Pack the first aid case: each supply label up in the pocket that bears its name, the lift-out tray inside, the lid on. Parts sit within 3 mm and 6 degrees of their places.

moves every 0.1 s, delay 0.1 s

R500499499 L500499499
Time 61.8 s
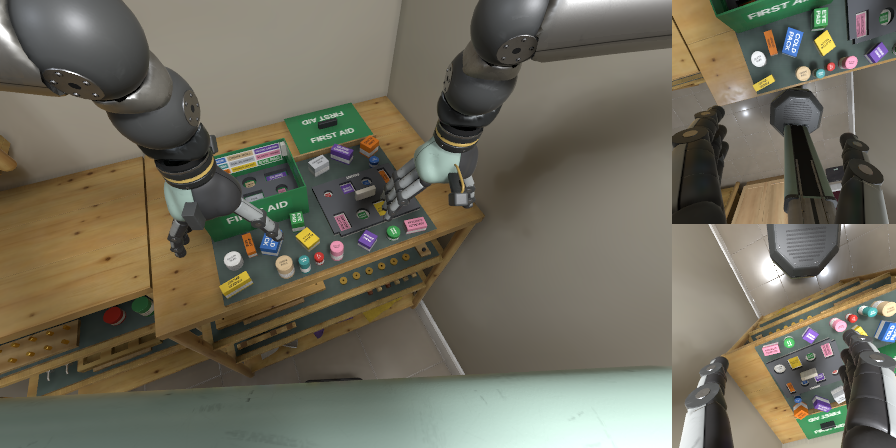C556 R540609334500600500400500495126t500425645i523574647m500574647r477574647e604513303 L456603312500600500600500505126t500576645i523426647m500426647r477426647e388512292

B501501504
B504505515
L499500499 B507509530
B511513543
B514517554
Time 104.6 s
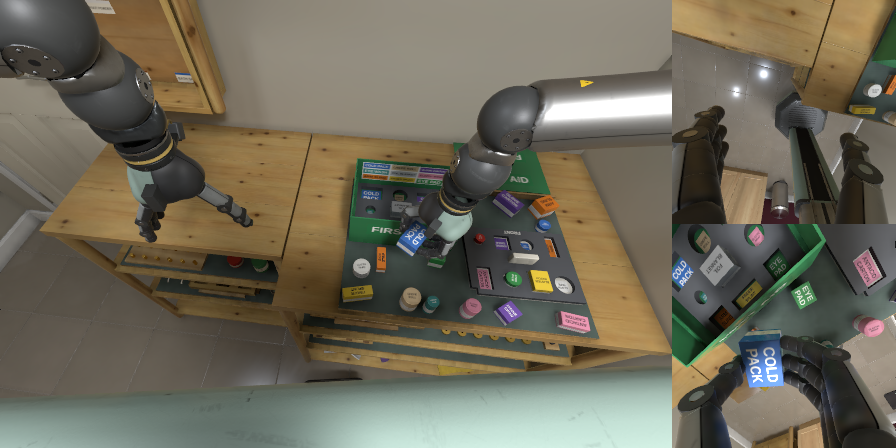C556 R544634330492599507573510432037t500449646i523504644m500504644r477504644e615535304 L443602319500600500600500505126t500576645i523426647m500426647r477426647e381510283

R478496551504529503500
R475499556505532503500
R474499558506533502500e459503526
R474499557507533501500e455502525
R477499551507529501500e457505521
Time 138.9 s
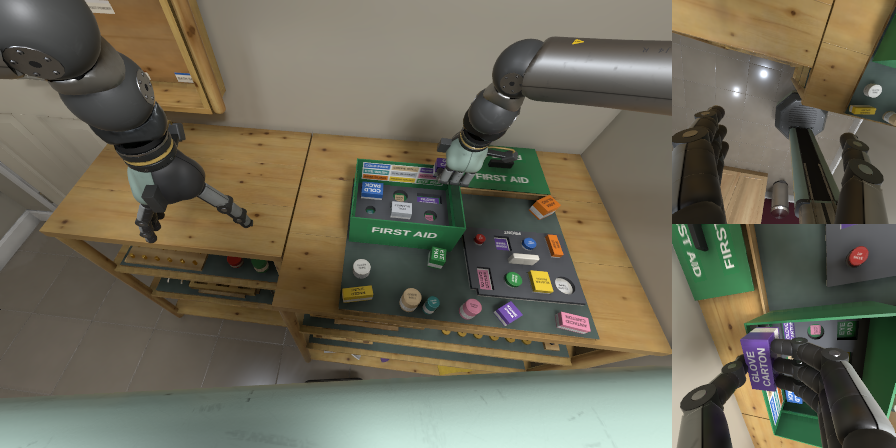C556 R566635375504596528485528405025t500453646i523496636m500496637r477496637e612538306 L443603318500600500600500505126t500576645i523426647m500426647r477426647e382510283

Re497500502
hold
hold
R501505500499501501500
R502513502498501501500
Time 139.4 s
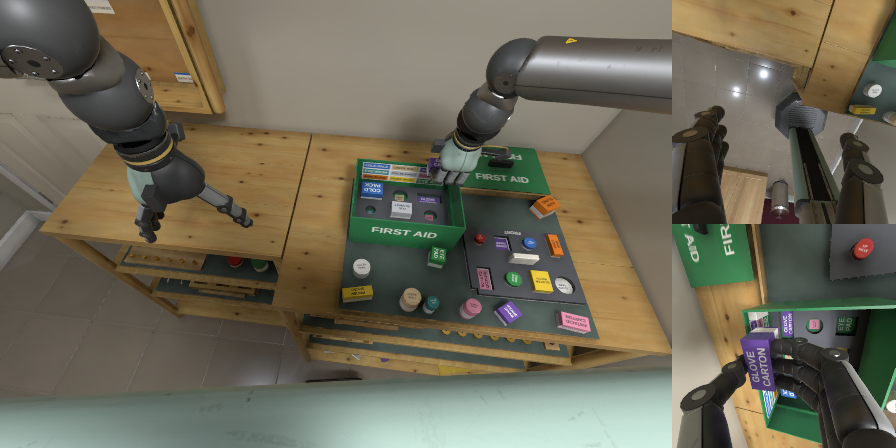C556 R563635375502596528489528405025t500453646i523496636m500496637r477496637e611538307 L443602318500600500600500505126t500576645i523426647m500426647r477426647e381510283

R501524503498500501500
R501533502
R501538500
R500537499500500500500
R500527498
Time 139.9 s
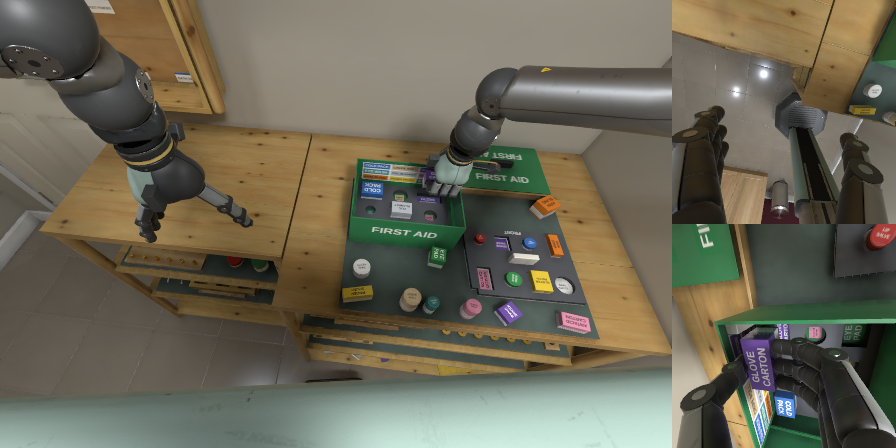C556 R564649377501597525488525404025t500453646i523496636m500496637r477496637e609546310 L443603318500600500600500505126t500576645i523426647m500426647r477426647e381510283

R500516498
R500506498e495502504
hold
hold
R500499499
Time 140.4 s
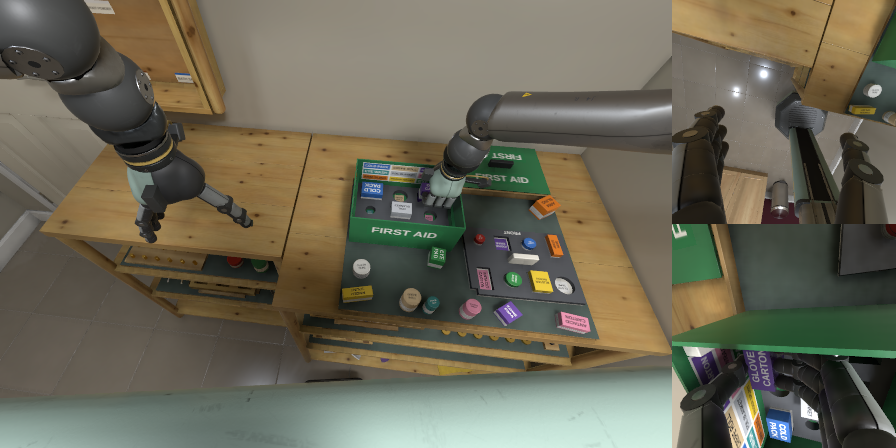C556 R564658377501597525488525404025t500453646i523496636m500496637r477496637e607550311 L443603318500600500600500505126t500576645i523426647m500426647r477426647e381510283

hold
R500500500
R499501500
R499503499
R500504499500500499500
R500505499
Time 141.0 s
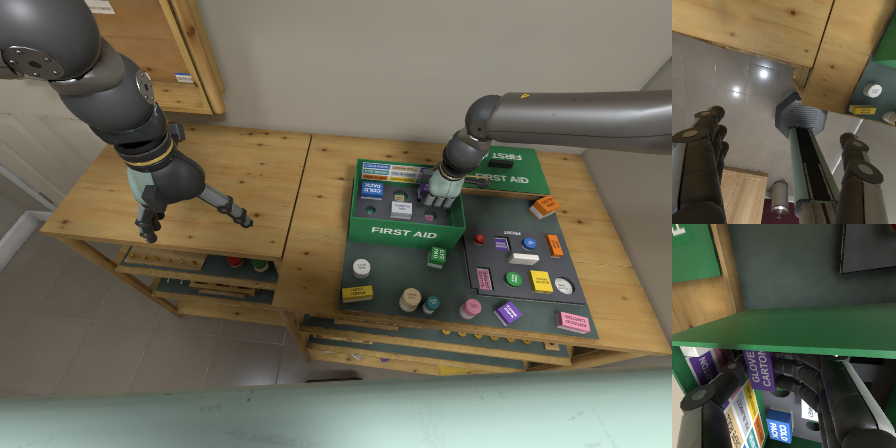C556 R564659377501597525488525404025t500453646i523496636m500496637r477496637e607551312 L443603318500600500600500505126t500576645i523426647m500426647r477426647e381510283

R500505499500500500500
R500504498
R500504498
R500505499
R500505499
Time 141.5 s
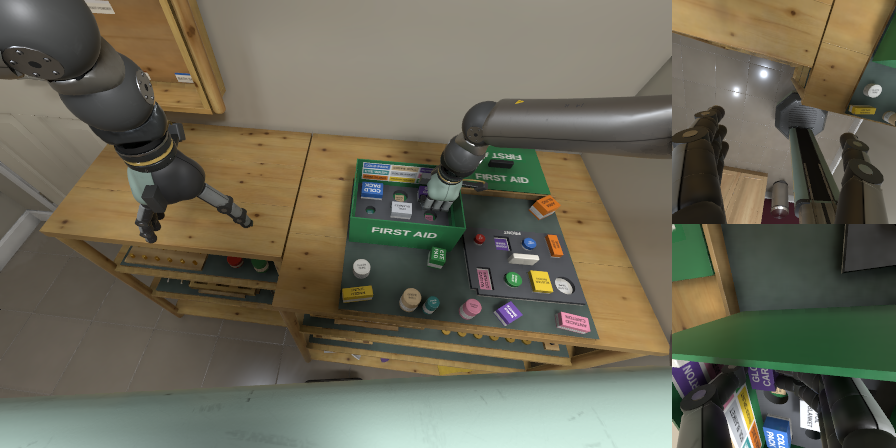C556 R564663377502597525488525404025t500453646i523496636m500496637r477496637e606552312 L443603318500600500600500505126t500576645i523426647m500426647r477426647e381510283

R500503499
R500501499
hold
hold
Rt500497500i500505503m500505503r500505503
